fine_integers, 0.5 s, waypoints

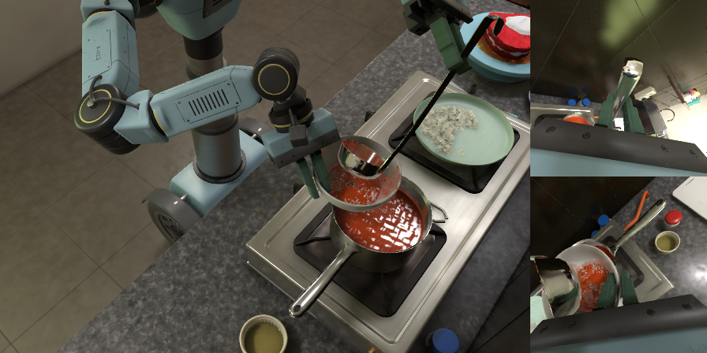R 598 -295 288, 55 -10 -83, -42 -89 -17, 11. L 692 -131 504, 75 -59 -28, -36 -73 58, 16. Camera 825 -694 939, -39 44 -81, 76 65 -1
59822,-29520,28833,-28804,7240,-9125,1139,69184,-13125,50353,20606,-194,12177,1647

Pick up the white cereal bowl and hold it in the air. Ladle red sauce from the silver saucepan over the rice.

59760,-29462,29009,-28703,7262,-9160,33,70641,-9480,47135,19091,1666,10544,120
